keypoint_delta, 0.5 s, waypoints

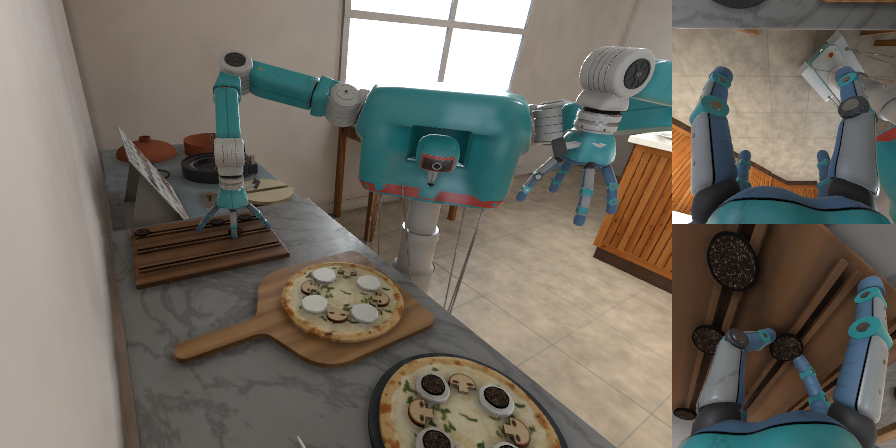R -243 486 877, -1 100 0, 22 1 -97, 33, tips 0 -21 123, 89 0 115, 0 25 124, -89 0 114. L 422 237 598, 0 100 0, -97 0 23, 126, tips 0 73 123, 73 0 123, 0 -73 123, -73 0 123. Base. Camera 1375, 3 46 89, 100 -6 0

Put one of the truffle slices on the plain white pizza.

R525452478504500486497499515t500504499i500500500m500492498r500500500 L500500500 B500500500
